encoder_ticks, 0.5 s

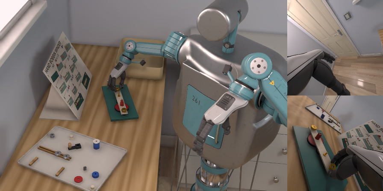R joints -49 26 69 79 96 -69 -77, 41 -642 53, 0 -1 -100, 100 2 0, 21, tips 15 29 124, 24 65 125, 7 64 126. L joints 106 56 -51 116 84 -111 54, 426 267 504, 0 0 -100, -100 0 0, 96, tips 15 12 123, 21 -106 124, 4 -106 125. Torso joints 344. Base. Camera 1133 766 1188, -56 -62 -55, -76 65 5
1490,2347,2830,2948,3140,1262,1171,21,15,29,124,24,65,125,7,64,126,3259,2681,1462,3364,2999,788,2663,96,15,12,123,21,-106,124,4,-106,125,344,0,0,2048

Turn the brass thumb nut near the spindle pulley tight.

1484,2222,2824,3147,2901,1461,1665,3,17,42,121,22,59,123,6,58,123,3260,2679,1462,3363,2999,787,2663,96,15,12,123,21,-106,124,4,-106,125,343,0,0,2048
